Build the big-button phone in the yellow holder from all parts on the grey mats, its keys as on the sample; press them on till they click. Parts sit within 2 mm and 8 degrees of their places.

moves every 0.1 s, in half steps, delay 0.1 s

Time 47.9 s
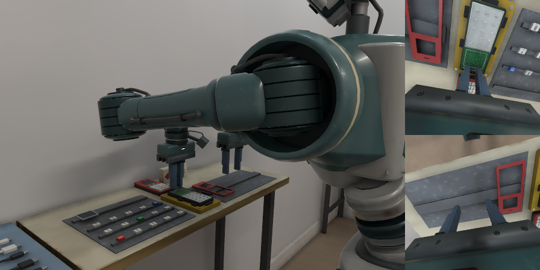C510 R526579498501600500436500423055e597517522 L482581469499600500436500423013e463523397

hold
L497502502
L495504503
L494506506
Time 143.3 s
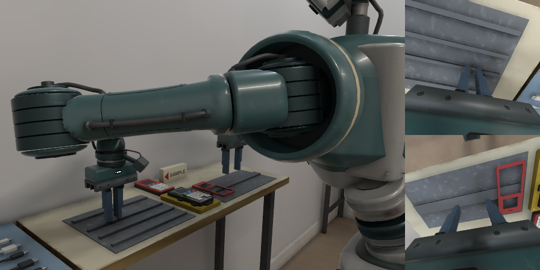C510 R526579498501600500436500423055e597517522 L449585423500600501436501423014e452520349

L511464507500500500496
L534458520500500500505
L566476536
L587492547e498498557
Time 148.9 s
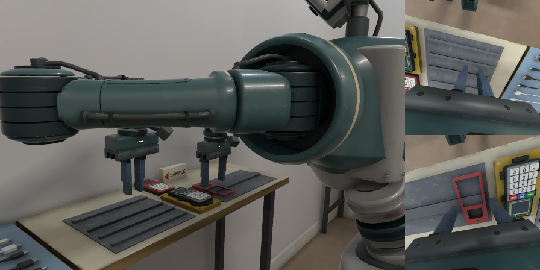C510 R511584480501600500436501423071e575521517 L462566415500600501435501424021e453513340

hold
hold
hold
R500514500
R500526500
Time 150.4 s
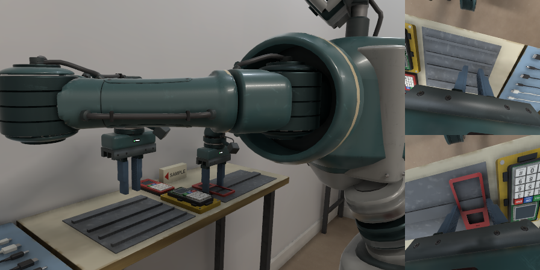C510 R511587480501600500436500423060e575523517 L462565415500600501436500424021e453513340

R494474494
R486454483
R465462458 L499500498
R444484433
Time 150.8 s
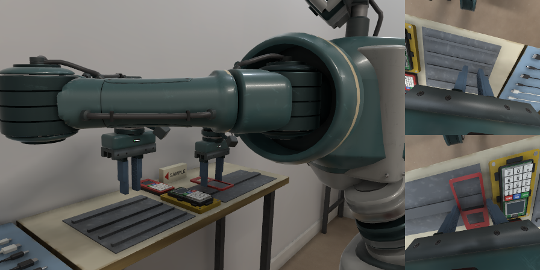C510 R507581476500600500436500423059e570521515 L462565415500600501436500424021e453513340

R436496424
R442500430
R458508450
R477514472
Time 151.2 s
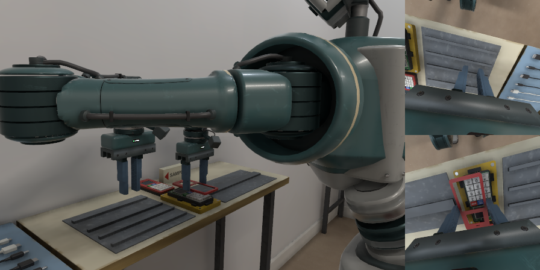C510 R495581461501600500436501423059e555521506 L462566415500600501436500424021e453513340

R491510489
R496504498
hold
R500500500
hold
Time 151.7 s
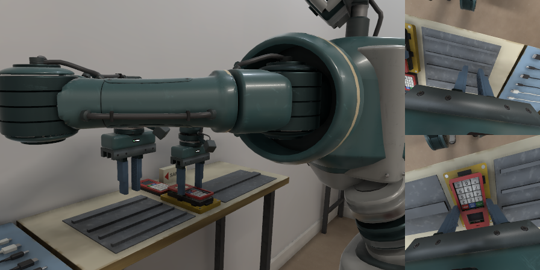C510 R494582460500600500436500423059e554522505 L462566415500600501436500424021e453513340

R501504502
R500510500
R500512500
R502510499
R502508499
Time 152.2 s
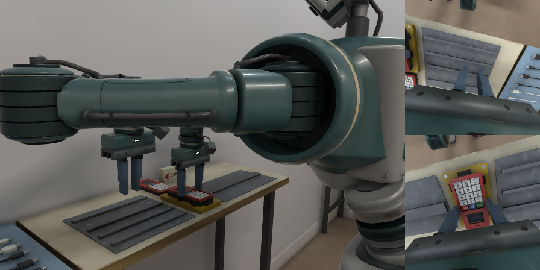C510 R494584460500600500436500423059e554523504 L462566415500600501436500424021e453513340

R500508500
R500508500
R500512500
hold
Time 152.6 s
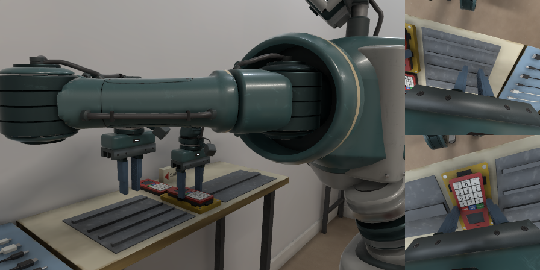C510 R494585460500600500436500423059e554523504 L462565415500600501436500424021e453513340

hold
R500506500
R500502500
R500500500
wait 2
R500500500500500500514
R500500500500500500511
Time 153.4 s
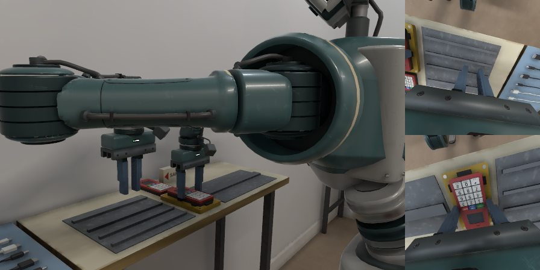C510 R494585460500600500436500423062e554523504 L462565415500600501436500424021e453513340

hold
hold
R500494500
R500484500
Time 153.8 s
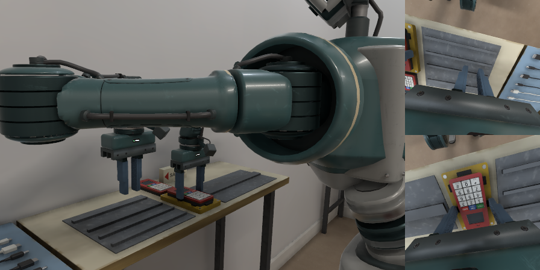C510 R494584460500600500436500423070e554523504 L462565415500600501436500424021e453513340

R503466501
R504448502
R517436513
R543436531
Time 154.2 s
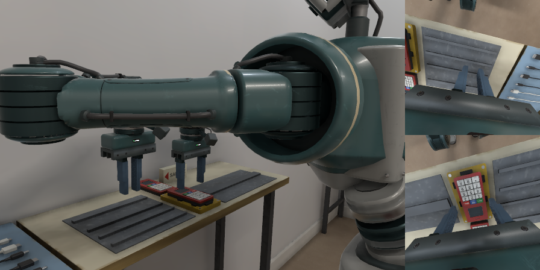C510 R496574461500600500436500423070e555518506 L461566415500600501436500424021e453513340

R568448547
R581466558e583478549
R588480563e593482546
R589486564 Le500496500
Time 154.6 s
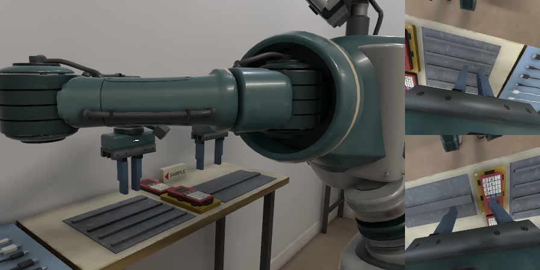C510 R514566474500600500436500423070e572513517 L462566415500600501436500424021e453512340

R588488563
R586484562
R576488553
R557490539
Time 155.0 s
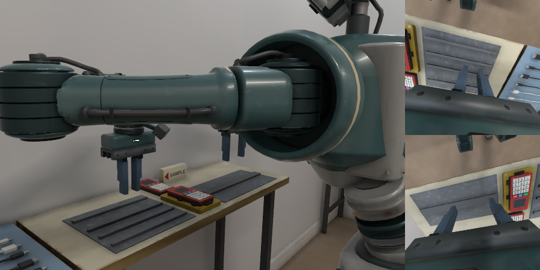C510 R529563485500600500436500423070e595511522 L462566415500600501436500424021e453512340

R534494524
R515498510
R504500502
hold
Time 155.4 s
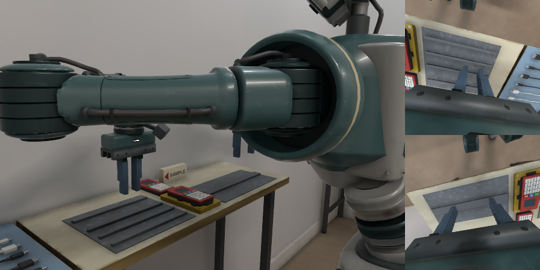C510 R534562488500600500436500423070e601511523 L462566415500600501436500424021e453512340

hold
hold
hold
hold
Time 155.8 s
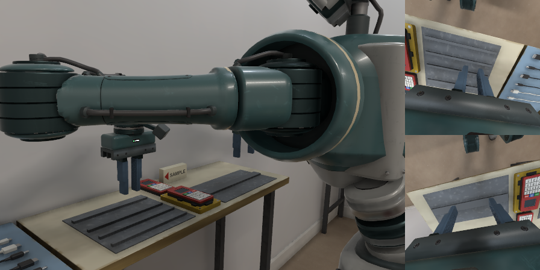C510 R534562488501600500436500423070e600511523 L462566415500600501436500424021e453512340

hold
hold
hold
hold
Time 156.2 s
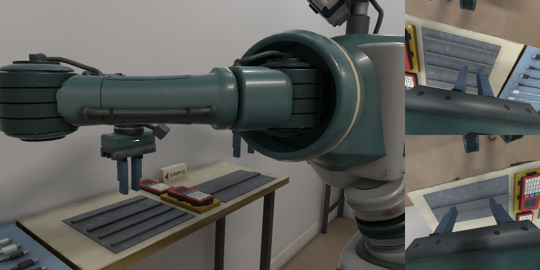C510 R534562488501600500436500423070e600511523 L462565415500600501436500424021e453512340

done
